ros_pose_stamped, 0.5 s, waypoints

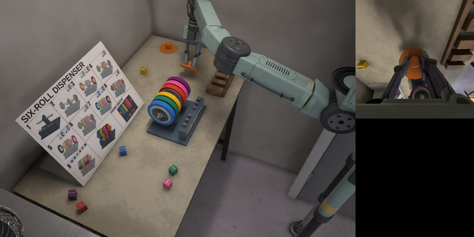R 842 -43 81, -9 27 -96, -96 -28 1, 26. Base. Camera 180 765 864, 45 -49 -74, -74 -67 -1
pose: {position: {x: 0.8423, y: -0.0431, z: 0.0814}, orientation: {x: -0.792, y: 0.594, z: 0.118, w: 0.082}}
gripper: {position: 0.0261}
base: {forward: 0.0000, left: 0.0000, turn_left: 0.000}

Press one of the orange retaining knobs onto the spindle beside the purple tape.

pose: {position: {x: 0.7883, y: 0.0498, z: 0.0985}, orientation: {x: -0.726, y: 0.528, z: 0.356, w: 0.260}}
gripper: {position: 0.0000}
